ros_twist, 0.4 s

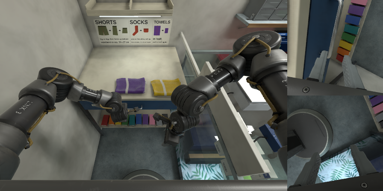R 326 -104 255, 4 17 -98, 97 -26 0, 58. L 549 123 127, 58 0 -82, -82 0 -58, 30. Base. Head 0 52. Camera 126 0 832, 62 0 -78, 0 -100 0

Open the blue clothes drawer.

right_twist: {linear: {x: 0.000, y: 0.000, z: 0.000}, angular: {x: 0.00, y: 0.00, z: 0.00}}
right_gripper: {position: 0.058}
left_twist: {linear: {x: 0.070, y: 0.003, z: -0.097}, angular: {x: 0.01, y: -0.24, z: 0.02}}
left_gripper: {position: 0.030}
cmd_vel: {linear: {x: 0.000, y: 0.000}, angular: {z: 0.000}}
head: {pan: 0.00, tilt: 0.00}
